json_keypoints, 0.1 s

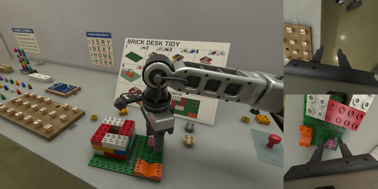R 390 -34 34, 1 0 -100, 96 29 1, 50. L 340 380 122, 0 0 -100, -87 50 0, 44. Base. Head 0 30. Camera 131 0 335, 87 0 -50, 0 -100 0
{"right": {"points": [389.3, -34.1, 154.0, 356.4, -44.4, 33.9, 423.5, -23.8, 34.2]}, "left": {"points": [340.8, 379.5, 242.2, 312.5, 395.5, 122.3, 368.1, 363.5, 122.1]}, "base": [0.0, 0.0, 0.000], "head": [0.000, 0.524]}

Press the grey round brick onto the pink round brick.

{"right": {"points": [401.3, -56.0, 182.0, 367.9, -64.9, 61.9, 436.0, -47.3, 62.2]}, "left": {"points": [340.5, 379.8, 242.0, 312.3, 395.8, 122.1, 367.9, 363.8, 121.9]}, "head": [-0.002, 0.523]}
